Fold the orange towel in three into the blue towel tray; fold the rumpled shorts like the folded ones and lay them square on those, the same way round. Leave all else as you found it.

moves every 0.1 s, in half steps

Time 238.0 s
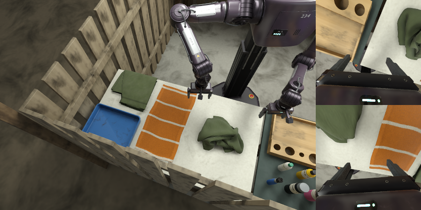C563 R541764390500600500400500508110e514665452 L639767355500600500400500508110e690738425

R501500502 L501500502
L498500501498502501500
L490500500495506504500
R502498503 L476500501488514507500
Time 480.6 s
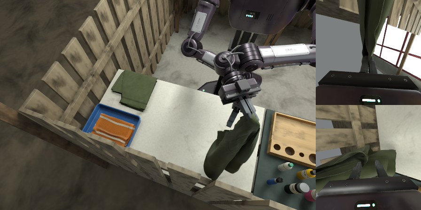C563 R564714324459561432531580552042e529694426 L560637298524503403597503525002e635642365

R499500498502512499500
R499502498502510499500
R499502496502508499500
R498504494502508499500
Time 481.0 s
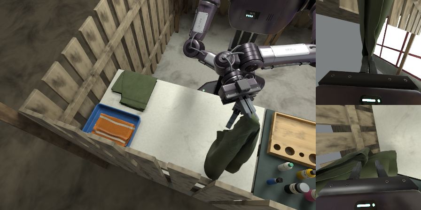C563 R563715323455562436535579551042e532692423 L560637298524503403597503525002e635642365

R495506494500508500497
R494510492500506500500
R493512491502504499500
R490514490502504499500
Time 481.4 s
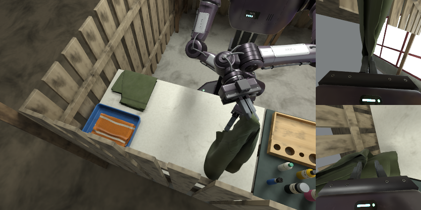C563 R561717320453563438538578550039e534692422 L560637298524503403597503525002e635642365

R489516489500504500500
R487516487500504500500
R487516487
R493510495
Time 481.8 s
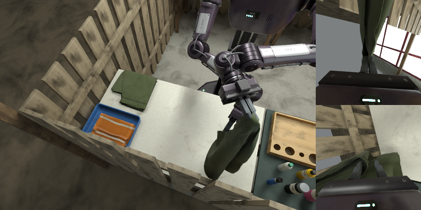C563 R558721317451563440539578549039e537694422 L560637298524503403597503525002e635642365

hold
hold
R501500502500500500486
R501500502
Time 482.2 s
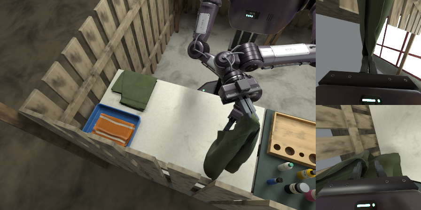C563 R558721317451563440539578549038e538694422 L560637298524503403597503525002e635642365

hold
hold
R500500503500500500485
hold
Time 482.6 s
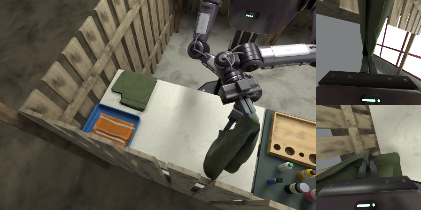C563 R558721317451563440539578549009e538694422 L560637298524503403597503525002e635642365

hold
R502498503
R502498503500500500495
R502498503500500500495
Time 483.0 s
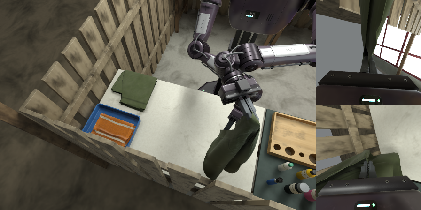C563 R558721317451563440539577549003e538694422 L560637298524503403597503525002e635642365

hold
hold
R500500503
hold
hold
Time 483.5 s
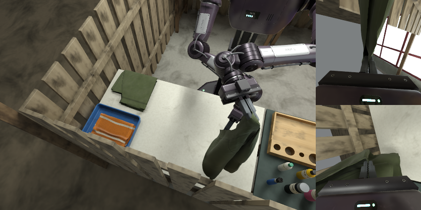C563 R558721317451563440539577549003e538694422 L560637298524503403597503525002e635642365

hold
hold
hold
hold
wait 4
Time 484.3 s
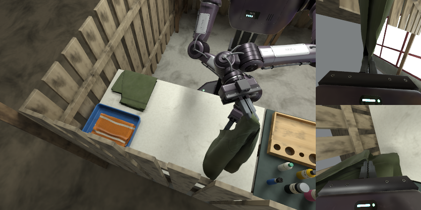C563 R558721317451563440539577549003e538694422 L560637298524503403597503525002e635642365

hold
hold
hold
hold
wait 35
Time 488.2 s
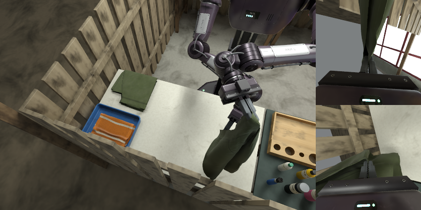C563 R558721317451563440539577549003e538694422 L560637298524503403597503525002e635642365

R485494510501490507500 L506502508500504500500
R468486518504482515500 L511504511500508500500
R462482520506478518500 L513504513500510497500
R462482520506478518500 L513502513500510497500
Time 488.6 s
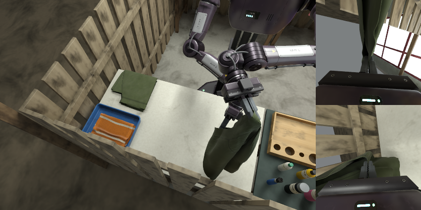C563 R552718320453561436527579555003e530695427 L562638299519504402598503519002e639644363

R464482518506478518500 L514504512502510499500
R466482519506478518500e459502535 L514506512502510499500
R466478519505478519500 L514508512502510499500
R465478520505480519500 L514506512502510499500
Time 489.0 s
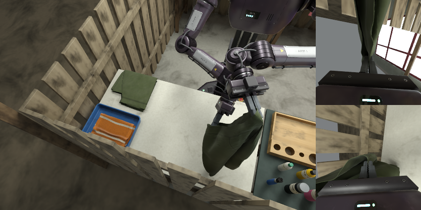C563 R544714324456558431506578562003e521695435 L564639301511505401599502512002e646646361

R466478519505480519500 L514506512502510499500
R470478516505480519500 L516506510502510499500
R470476516505482519500 L516508510502510499500
R471476518505482519500 L516508510502510499500
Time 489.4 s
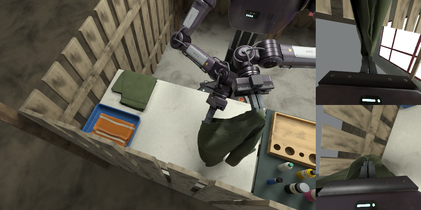C563 R537709327458554427485575564003e515696442 L567641303504507400600500504002e653649360

R472474517505482519500 L514508512502510499500
R472474517503482520500 L514506512502510499500
R474474515503482520500 L514508512502510499500
R475474517503482520500 L516510510503510500500
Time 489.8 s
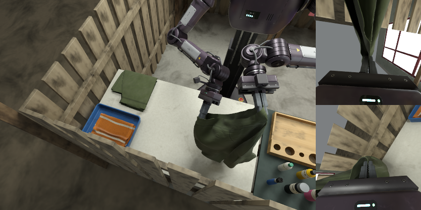C563 R531704330461550423465569563003e511696450 L570643305496509400600500496002e660651360

R477472516503484520500 L516508510503510500500
R478470515502484522500 L516508510502510499500
R478470515502484522500 L516508510502510499500
R480470516503486520500 L516508510503510500500
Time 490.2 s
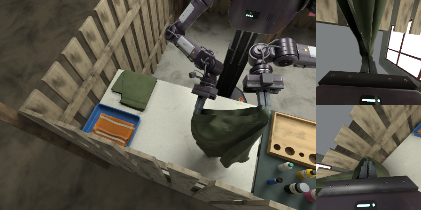C563 R525698333463546419447561559003e508696456 L573645307489511401599500489002e667654360

R481468515503486520500 L514510512503510500500
R483466514502486522500e485492520 L516510510503510500500
R483466514502486522500e484488518 L517510509502508499500
R481464515502486522500 L516512510502510499500
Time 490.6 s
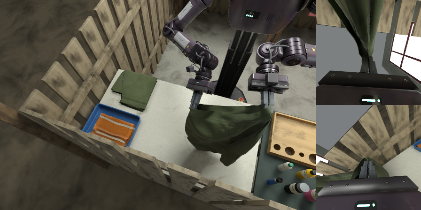C563 R521690336465542416432550553003e505694461 L577648309482513403598500482002e673657361

R481464515502486522500 L516510510503510500500
R484462515499488521500 L517512512503510500500
R484458512499488521500 L517514512504508499500
R484456512500488523500 L516512510504508499500
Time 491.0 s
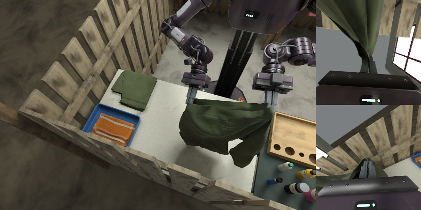C563 R517682338467537413419537546003e503692464 L580651311475516405597500475002e680660362

R486458514500490523500 L516512510504510499500
R487456516500490523500 L517514509503510498500
R488454514500490523500 L519514511503508498500e529516511
R489454511500490523500 L519514511504508499500
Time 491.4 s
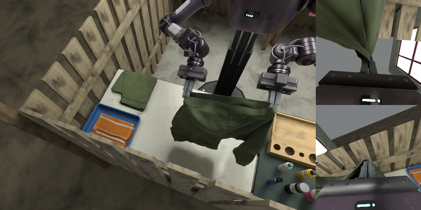C563 R514673341468532411411522540003e500690466 L583654312469519407595499468002e686663365

R489454511500490523500e483478501 L517514509504510499500
R488452514500490523500 L517514509503510498500
R491452515500492523500 L517514509503508498500
R491454512499494521500 L517514509504508499500
